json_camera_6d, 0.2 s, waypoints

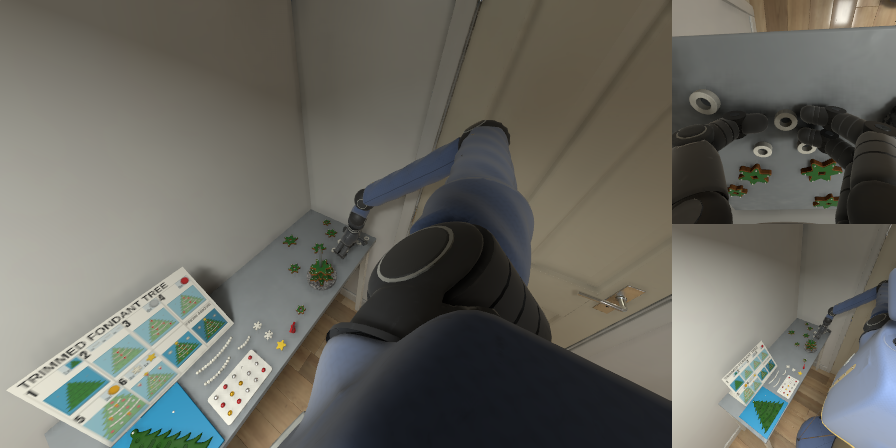R 51 138 1166, -17 63 75, -64 51 -57, 36, tips 0 -31 159, 15 28 158, -15 28 160. Base. Head -55 43. Camera 899, 0 -73 -68
{"arm": {"position": [0.051, 0.138, 1.166], "rotation": [0.752, 0.577, -0.318, -0.637, 0.515, -0.574], "gripper": 0.036, "thumb": [0.000, -0.031, 0.159], "index": [0.015, 0.028, 0.158], "middle": [-0.015, 0.028, 0.160]}, "base": [0.000, 0.000, 0.000], "head": [-0.966, 0.743]}

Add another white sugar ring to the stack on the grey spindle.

{"arm": {"position": [0.052, 0.139, 1.167], "rotation": [0.753, 0.577, -0.315, -0.636, 0.517, -0.572], "gripper": 0.031, "thumb": [0.000, -0.026, 0.157], "index": [0.015, 0.027, 0.159], "middle": [-0.015, 0.027, 0.159]}, "base": [0.000, 0.000, 0.000], "head": [-0.965, 0.743]}
